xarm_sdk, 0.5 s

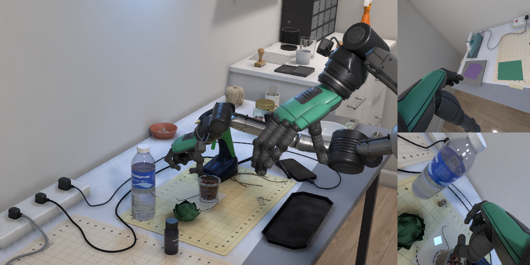R 510 -690 97, -14 -21 -97, 80 -60 1, 14, tips 18 27 106, 17 67 108, 6 43 74, -10 40 66, -22 39 59. L 492 -71 412, 0 0 -100, -100 0 0, 96, tips 15 12 123, 21 -106 124, 4 -106 125, -13 -107 122, -28 -104 102. Camera 896 776 831, -26 -89 -38, -96 26 3
right.set_servo_cartesian([510.0, -690.2, 96.5, 179.1, 14.6, 53.1])
right.set_gripper_position(121)
right.move_thumb(17.6, 26.8, 106.4)
right.move_index(17.2, 67.4, 107.7)
right.move_middle(6.3, 43.4, 74.4)
right.move_ring(-9.7, 40.2, 65.7)
right.move_little(-21.5, 38.9, 59.3)
left.set_servo_cartesian([492.5, -71.1, 411.7, 179.9, 0.0, -90.0])
left.set_gripper_position(850)
left.move_thumb(15.0, 12.0, 123.1)
left.move_index(21.1, -105.7, 124.2)
left.move_middle(4.0, -106.2, 125.3)
left.move_ring(-12.6, -106.9, 121.5)
left.move_little(-28.2, -104.4, 102.2)

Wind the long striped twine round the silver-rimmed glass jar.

right.set_servo_cartesian([462.0, -675.2, 134.9, 179.4, 14.4, 52.9])
right.set_gripper_position(126)
right.move_thumb(17.5, 26.4, 106.8)
right.move_index(17.1, 66.8, 107.5)
right.move_middle(6.3, 43.9, 74.1)
right.move_ring(-9.8, 40.1, 65.6)
right.move_little(-21.3, 38.9, 59.3)
left.set_servo_cartesian([492.2, -71.1, 411.7, 180.0, 0.0, -90.0])
